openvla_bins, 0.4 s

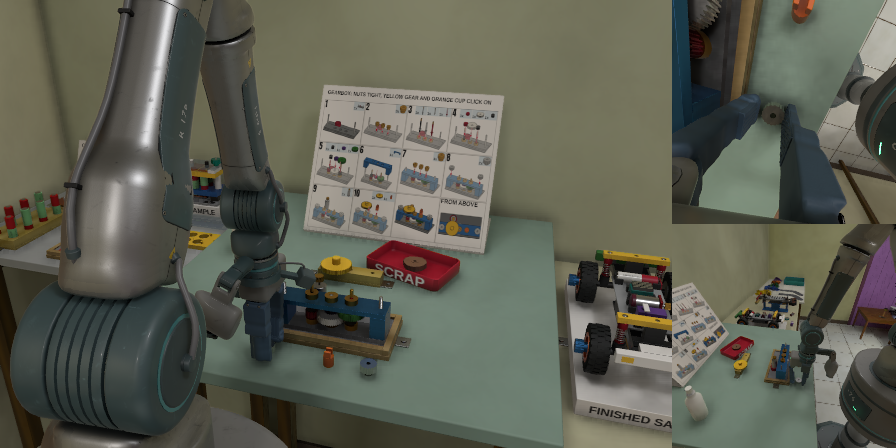R -115 199 946, 0 91 41, -29 39 -87, 31. Base. Camera 579, 0 -91 -40

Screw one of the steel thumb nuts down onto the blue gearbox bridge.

129 129 129 128 128 128 87 128 128 128
